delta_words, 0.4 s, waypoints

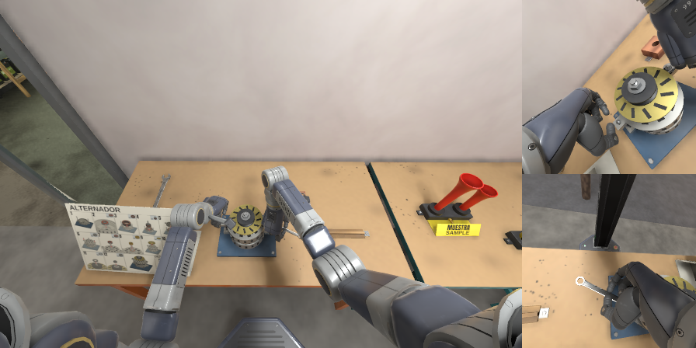R 87 721 335, 39 90 18, -42 35 -84, 1, tips 18 35 107, 19 55 108, 6 45 62, -10 43 56, -22 42 50. L -142 689 365, 0 100 0, -27 0 -96, 8, tips 18 -31 106, 18 -64 108, 6 -44 74, -10 -41 66, -22 -39 60. Base. Head 0 50. Camera 838, 0 77 64, 100 0 0

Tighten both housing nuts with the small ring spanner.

R left 4 near 6 cw 6 close 1t501508495i500496499m500500500r500500500l500500500 L right 0t500500500i500500500m500500500r500500500l500500500 B500500500
